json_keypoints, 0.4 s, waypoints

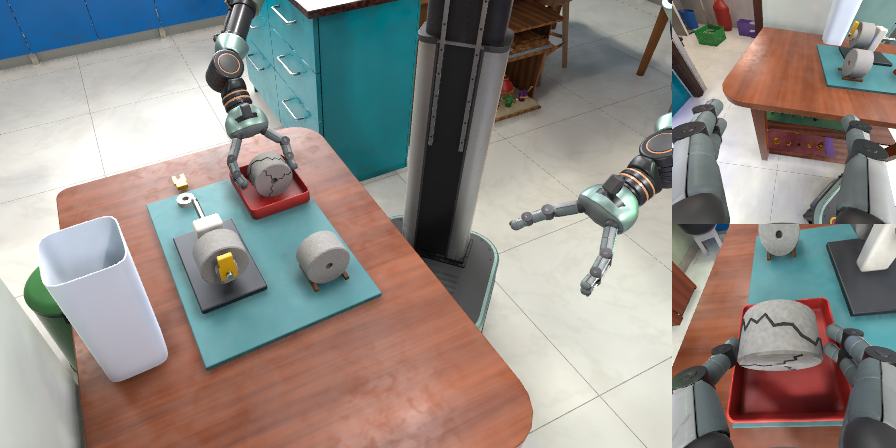R 359 -294 58, 48 61 -63, 75 -65 -5, 93, tips 0 -57 146, 12 54 147, -12 53 147. L 447 274 119, 70 -56 -43, -61 -79 4, 126, tips 0 75 145, 12 -74 147, -12 -74 147. Base. Camera 1097 188 731, -66 -29 -69, -38 92 -3
{"right": {"points": [301.4, -367.6, 134.0, 316.7, -257.4, 61.6, 402.1, -331.6, 55.4], "thumb": [0.0, -56.9, 145.5], "index": [11.5, 53.6, 146.6], "middle": [-11.5, 53.3, 146.8]}, "left": {"points": [362.7, 341.5, 171.6, 402.8, 216.1, 122.7, 491.4, 332.1, 116.1], "thumb": [0.0, 75.2, 145.4], "index": [11.5, -74.1, 146.5], "middle": [-11.5, -74.1, 146.5]}, "base": [0.0, 0.0, 0.000]}

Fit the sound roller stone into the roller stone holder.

{"right": {"points": [303.1, -367.5, 144.3, 316.7, -255.9, 72.1, 405.3, -332.7, 65.5], "thumb": [0.0, -59.1, 145.5], "index": [11.5, 57.5, 146.5], "middle": [-11.5, 57.9, 146.7]}, "left": {"points": [362.7, 341.7, 171.6, 402.8, 216.3, 122.7, 491.4, 332.2, 116.1]}, "base": [0.0, 0.1, 0.000]}
